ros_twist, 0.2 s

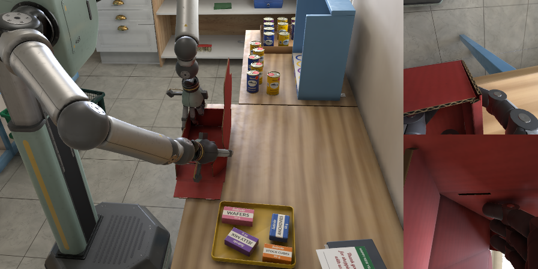R 537 -78 836, 38 73 -56, -92 34 -18, 50, tips 0 -37 145, 23 22 143, 0 30 147, -23 30 147. L 439 124 840, 7 23 -97, 16 96 24, 14, tips 0 9 142, 23 -98 132, 0 -22 150, -23 20 66. Base. Camera 647 -1094 1642, -13 80 -58, 99 12 -5

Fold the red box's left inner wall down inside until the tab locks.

right_twist: {linear: {x: 0.002, y: 0.000, z: -0.001}, angular: {x: 0.00, y: 0.00, z: 0.00}}
right_gripper: {position: 0.047}
right_thumb: {thumb_x: 0.000, thumb_y: 0.000, thumb_z: 0.000}
right_index: {index_x: 0.000, index_y: 0.000, index_z: 0.000}
right_middle: {middle_x: 0.000, middle_y: 0.000, middle_z: 0.000}
right_ring: {ring_x: 0.000, ring_y: 0.000, ring_z: 0.000}
left_twist: {linear: {x: 0.005, y: 0.001, z: 0.033}, angular: {x: 0.00, y: 0.00, z: 0.00}}
left_gripper: {position: 0.011}
left_thumb: {thumb_x: 0.000, thumb_y: 0.000, thumb_z: 0.000}
left_index: {index_x: 0.000, index_y: 0.000, index_z: 0.000}
left_middle: {middle_x: 0.000, middle_y: 0.000, middle_z: 0.000}
left_ring: {ring_x: 0.000, ring_y: 0.000, ring_z: 0.000}
cmd_vel: {linear: {x: 0.000, y: 0.000}, angular: {z: 0.00}}
